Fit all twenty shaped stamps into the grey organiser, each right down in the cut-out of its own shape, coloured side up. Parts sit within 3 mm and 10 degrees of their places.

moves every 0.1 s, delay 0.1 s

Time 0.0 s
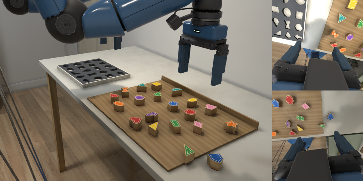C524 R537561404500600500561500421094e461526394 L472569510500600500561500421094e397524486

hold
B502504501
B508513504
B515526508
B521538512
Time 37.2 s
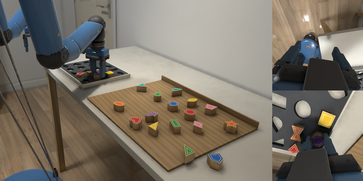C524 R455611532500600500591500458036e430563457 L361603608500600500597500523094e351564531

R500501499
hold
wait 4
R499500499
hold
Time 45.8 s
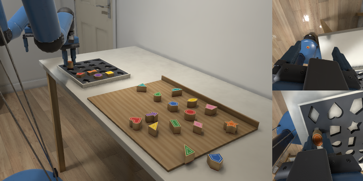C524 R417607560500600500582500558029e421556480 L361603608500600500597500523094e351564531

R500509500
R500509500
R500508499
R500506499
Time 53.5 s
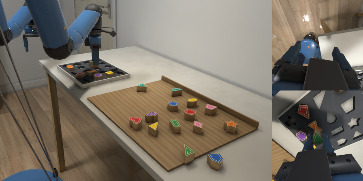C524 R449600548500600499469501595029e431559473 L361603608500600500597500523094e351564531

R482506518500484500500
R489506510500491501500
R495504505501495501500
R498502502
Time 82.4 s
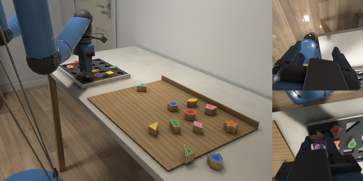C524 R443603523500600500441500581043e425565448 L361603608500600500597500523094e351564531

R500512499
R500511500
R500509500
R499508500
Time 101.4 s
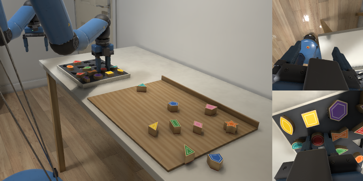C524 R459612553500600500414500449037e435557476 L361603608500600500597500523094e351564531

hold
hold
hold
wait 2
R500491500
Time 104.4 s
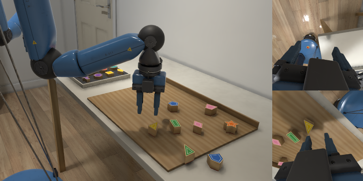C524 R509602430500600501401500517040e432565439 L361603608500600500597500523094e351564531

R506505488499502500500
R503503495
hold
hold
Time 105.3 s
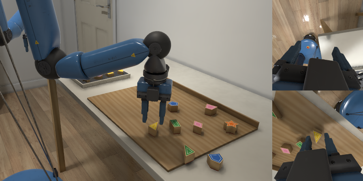C524 R511605423500600500402500520040e435564438 L361603608500600500597500523094e351564531

R500514500500500500491
R500510500
R500506500
hold
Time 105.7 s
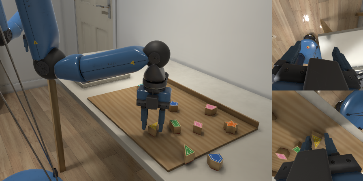C524 R511611423500600500402500520038e434565438 L361603608500600500597500523094e351564531

R500501500
R500500500500500500492
hold
hold
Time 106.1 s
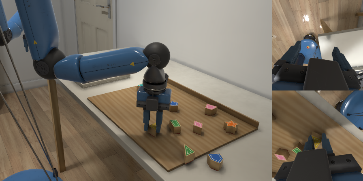C524 R511612423500600500402500520025e434565438 L361603608500600500597500523094e351564531

hold
R500491500
R500482501
R498476504500499500500
R494475508500497500500
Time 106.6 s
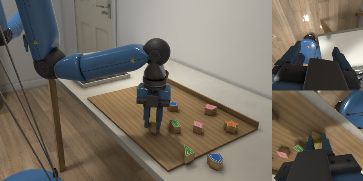C524 R511608423500600500402500520025e434565438 L361603608500600500597500523094e351564531

R486482518500493500500
R479491530500489500500
R471497542500485500500
R465499550500483500500
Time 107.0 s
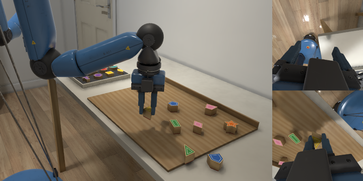C524 R506600431500600500401500510025e430565440 L361603608500600500597500523094e351564531

R462500553501482501500
R463500553501481501500
R463501553501481500500
R463501553501481500500
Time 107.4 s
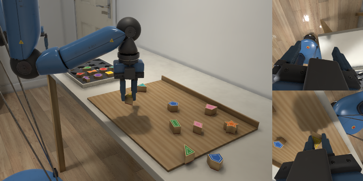C524 R490600454500600499402500483025e415565439 L361603608500600500597500523094e351564531

R463500553501481501500
R463500554501482501500
R463500554501482501500
R463500554501481501500
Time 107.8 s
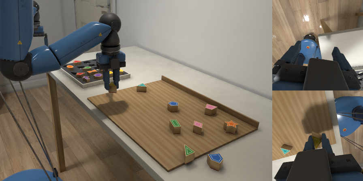C524 R474600477501600499410500456025e412564432 L361603608500600500597500523094e351564531

R463500554501481501500
R463501555501481501500
R463500554501481501500
R462500554501481501500
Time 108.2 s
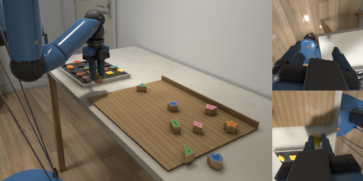C524 R457600501500600499427500432025e420565434 L361603608500600500597500523094e351564531

R462500555501481501500
R463500555501482501500
R465499552501483501500
R467500548501483500500
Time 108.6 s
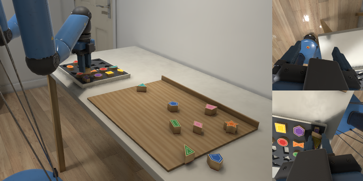C524 R441600524500600499449500414025e425565449 L361603608500600500597500523094e351564531

R473502540501486500500
R480504530501490501500
R487506520501493501500
R492506512500496501500
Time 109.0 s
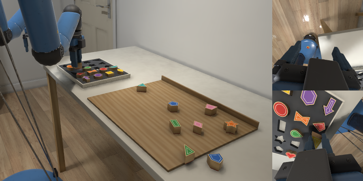C524 R429601541501600500468500405025e425562464 L361603608500600500597500523094e351564531

R496504507
R498502503501499500500
hold
hold
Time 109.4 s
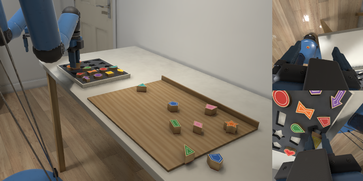C524 R427603545500600500472500404025e424561467 L361603608500600500597500523094e351564531

hold
R500506499
R500512499
R499512499
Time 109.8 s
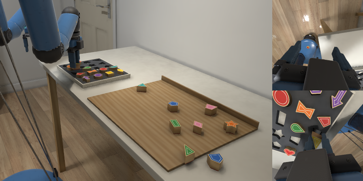C524 R427604545500600500472500404025e424561466 L361603608500600500597500523094e351564531

R499510500
R500509500
R500509500
R500508500
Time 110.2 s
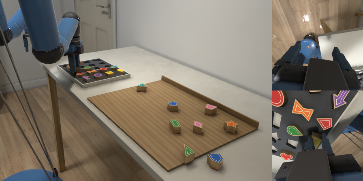C524 R426609545500600500472500404025e424562465 L361603608500600500597500523094e351564531

R500505500
R500502500
R500501500
hold
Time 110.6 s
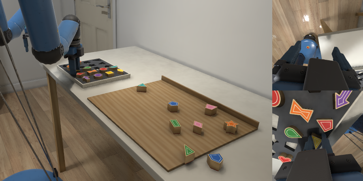C524 R426612545500600500472500404025e424562465 L361603608500600500597500523094e351564531

hold
R500500500500500500506
hold
hold
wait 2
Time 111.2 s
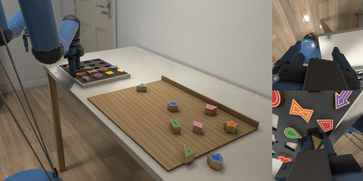C524 R426612545500600500472500404031e424562465 L361603608500600500597500523094e351564531

hold
R500490500
R501481499
R503479496500501500500
R507482491499502500506
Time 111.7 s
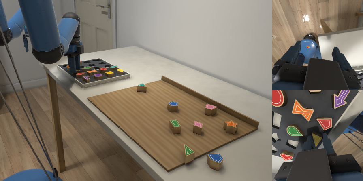C524 R426608545500600501472501404031e424562465 L361603608500600500597500523094e351564531

R516488482499505500500
R526493472500508500500
R535497460500510500500
R542499452500512500500
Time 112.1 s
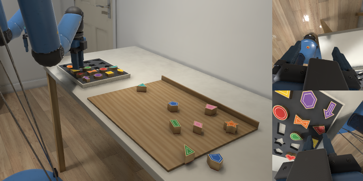C524 R433602537500600500465500406031e426563460 L361604608500600500597500523094e351564531

R545500449500514500500
R545500448499514500500
R545500449499514499500
R546500449499514499500
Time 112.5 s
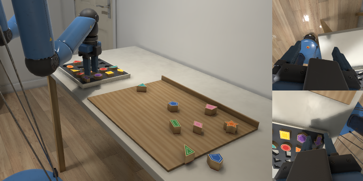C524 R452602515499600501448500415037e425565443 L361603608500600500597500523094e351564531

R546500449499513499500
R545501449499513499500
R546501448499514499500
R546500448499514499500
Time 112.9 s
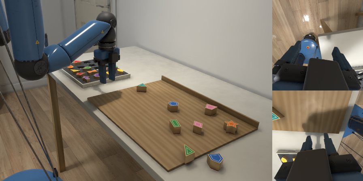C524 R472602493499600501431500427037e420565437 L361603608500600500597500523094e351564531

R546500449499514499500
R546500449499514499500
R547500449499514499500
R547500448499513499500
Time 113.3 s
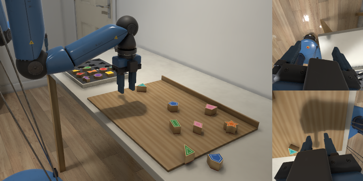C524 R492602470499600501417500444037e422565439 L361603608500600500597500523094e351564531

R547500448499513499500
R546500449499514500500
R544500450498513500500
R542500454498512499500
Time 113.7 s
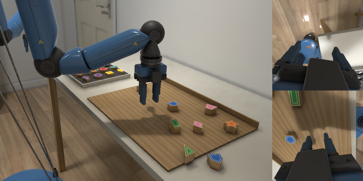C524 R512602448499600501407500462037e436564441 L361603608500600500597500523094e351564531

R535502462499510499500
R527504470499508499500
R518505481499505499500
R510504490500503500500
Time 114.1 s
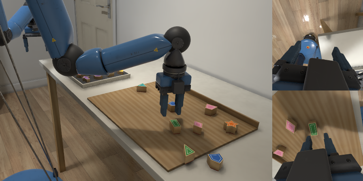C524 R527603431500600500403500477037e449561438 L361603608500600500597500523094e351564531

R504502496
hold
hold
hold
hold
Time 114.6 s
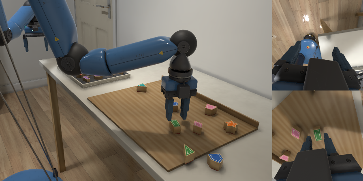C524 R529604428500600500402500479037e452561437 L361603608500600500597500523094e351564531

R500500501
hold
hold
hold
R500505500
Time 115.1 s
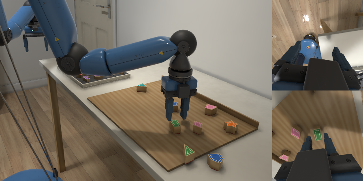C524 R529604428500600500402500479037e452561437 L361603608500600500597500523094e351564531

R500511500
R500515500
R501514500499500499491
R500510500
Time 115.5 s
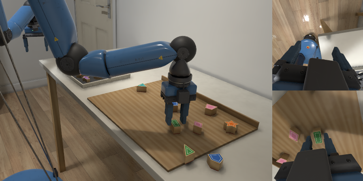C524 R530609428500600500402500479037e451561437 L361603608500600500597500523094e351564531

R500506500500500500500
hold
hold
R500500500500500500492
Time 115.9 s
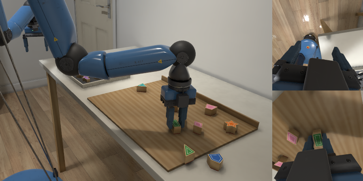C524 R530612428500600500402500479028e451561437 L361603608500600500597500523094e351564531

hold
hold
hold
R499491500
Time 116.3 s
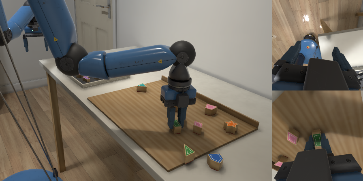C524 R530612428500600500402500479022e451561437 L361603608500600500597500523094e351564531

R499482501
R498476504
R495475508500499500500
R489482519500498500500
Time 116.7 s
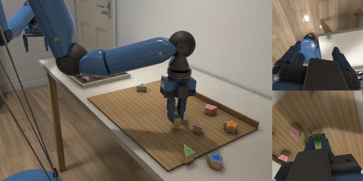C524 R529604430500600500402500479022e451561437 L361603608500600500597500523094e351564531

R482491531500497500500
R475496543500496500500
R470499551500496500500
R468500554500496500500
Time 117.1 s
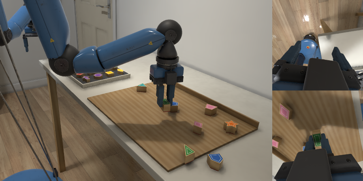C524 R520600445501600499403500474022e445563441 L361603608500600500597500523094e351564531

R468500554501495501500
R469500554501495501500
R469501555501496500500
R468501555501496500500
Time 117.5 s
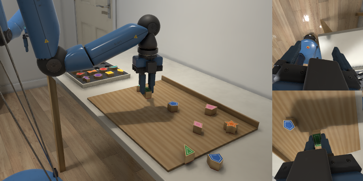C524 R506600469500600499405500467022e435564444 L361603608500600500597500523094e351564531

R468500555501495501500
R468500555501495501500
R469500555501495500500
R469500556501495500500
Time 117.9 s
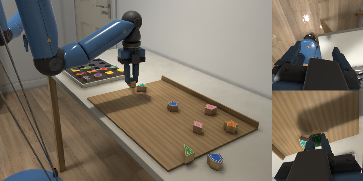C524 R492600493500600499408500461022e431565446 L361603608500600500597500523094e351564531

R469500556501496501500
R468500555501496501500
R468500556501495500500
R469500556500495500500
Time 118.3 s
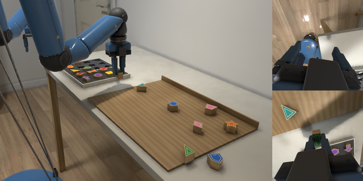C524 R478600517500600500411500454022e433564453 L361603608500600500597500523094e351564531

R469499555500496501500
R468499555501495501500
R468500556501495500500
R470500553501496500500
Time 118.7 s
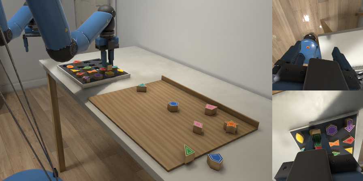C524 R464600541500600499415500448022e435560467 L361603608500600500597500523094e351564531

R473499549501496501500
R478501540501497501500
R483504531501498500500
R488506521501498500500
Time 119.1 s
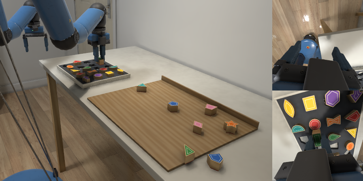C524 R453601560500600499417500444022e434554483 L361603608500600500597500523094e351564531

R493506513
R497504506
R499502503
hold
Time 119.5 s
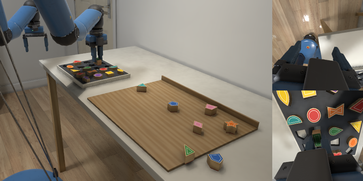C524 R450603565500600500418500442022e434551488 L361603608500600500597500523094e351564531

hold
hold
R500505499
R500511499500499500500
R500512499
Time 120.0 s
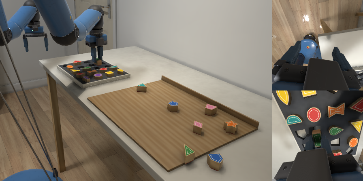C524 R450604565500600500418500442022e434551487 L361603608500600500597500523094e351564531

R500510500
R500509500
R500508500
R500508500
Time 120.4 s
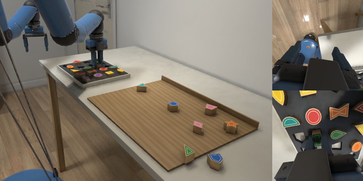C524 R450609565500600500419500442022e433552487 L361603608500600500597500523094e351564531

R500506500
hold
hold
R500500500
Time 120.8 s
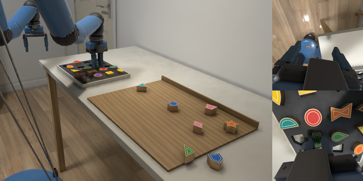C524 R450612565500600500419500442022e433552487 L361603608500600500597500523094e351564531

hold
R500500500500500500506
hold
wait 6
R500490500
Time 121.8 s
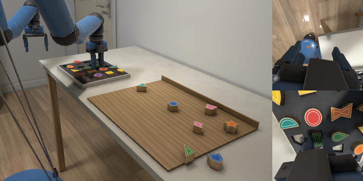C524 R450612565500600500419500442028e434551487 L361603608500600500597500523094e351564531

R500481499
R503480496
R507483492500500500520
R516487485500499500500
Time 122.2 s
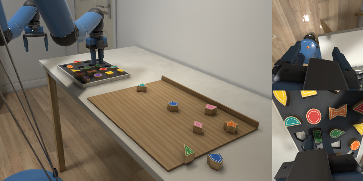C524 R451606565500600500419500442028e434552487 L361603608500600500597500523094e351564531

R526492476500497500500
R536497466500497500500
R542499459499497500500
R545500456499496500500
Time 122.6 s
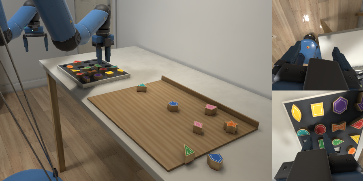C524 R461602555500600501421500439040e437555479 L361603608500600500597500523094e351564531

R546500456500496500500
R545500457500496500500
R545500457499496499500
R546500457499496499500
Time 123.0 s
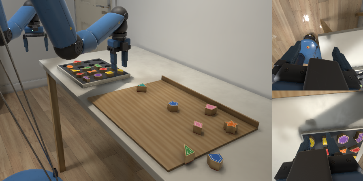C524 R481602535499600501424500435048e441559468 L361603608500600500597500523094e351564531

R546500457500497500500
R546500456500497500500
R546500456499496499500
R546500457499496499500
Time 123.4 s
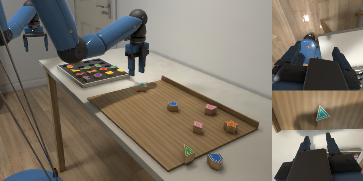C524 R501602516499600501428500431048e446560461 L361603608500600500597500523094e351564531

R546500457499496500500
R547500457499496500500
R547500457500496499500
R546500457500496499500
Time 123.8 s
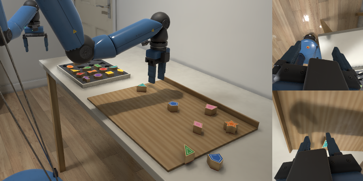C524 R522602497499600500432500426048e454558458 L361603608500600500597500523094e351564531

R546499457499497499500
R547499457499497499500
R546499457500496499500
R544499459500496499500
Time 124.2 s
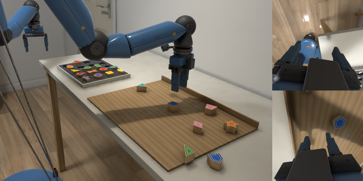C524 R542602478500600500437500423048e467553454 L361603608500600500597500523094e351564531

R541500462499497500500
R535501468499497500500
R527503476500498499500
R517505485500499499500
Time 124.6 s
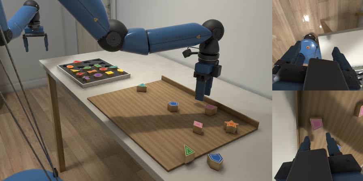C524 R559602461499600500441500419048e481544449 L361603608500600500597500523094e351564531

R508504492
R503502497
hold
hold
